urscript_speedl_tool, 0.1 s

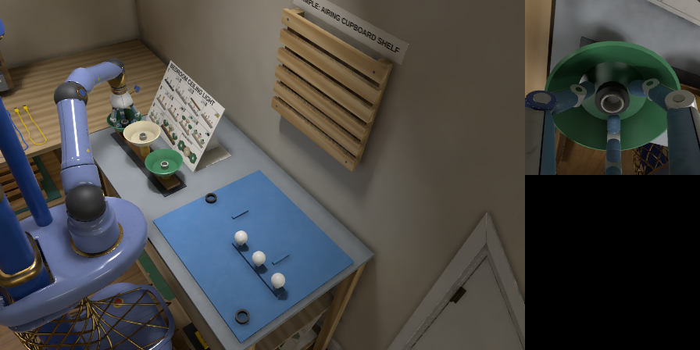R -490 1102 1393, 0 100 0, 47 0 -89, 48, tips 0 -33 146, 29 14 146, -27 18 146. Base. Camera 1200, 6 70 71, 100 -8 0

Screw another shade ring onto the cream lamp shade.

speedl(in_tool([0.002, -0.001, -0.009, 0.00, 0.00, 0.00]), a=5)
rq_move(164)
set_thumb([0.000, 0.000, 0.000])
set_index([0.000, 0.000, 0.000])
set_middle([0.000, 0.000, 0.000])
set_base([0.000, 0.000, 0.00])
